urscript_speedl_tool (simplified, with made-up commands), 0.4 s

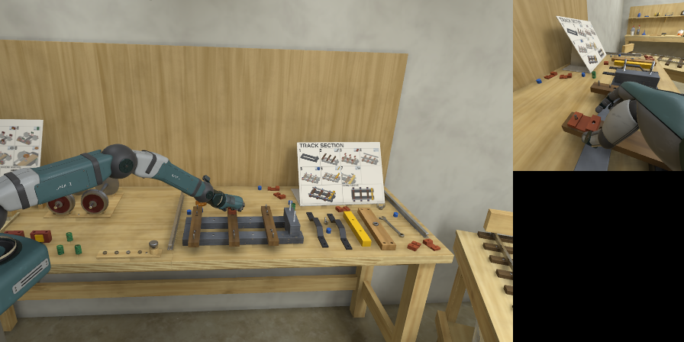R -72 709 1350, -7 76 65, 100 1 10, 29, tips 15 16 124, 16 77 126, 7 44 68. Base. Camera 781, 1 37 93, 100 -4 0

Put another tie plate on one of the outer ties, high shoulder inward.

speedl(in_tool([-0.079, -0.046, -0.122, 0.01, -0.23, -0.09]), a=5)
rq_move(177)
set_thumb([0.000, 0.000, 0.000])
set_index([0.000, 0.000, 0.000])
set_middle([-0.002, 0.000, 0.007])
set_base([0.000, 0.000, 0.000])
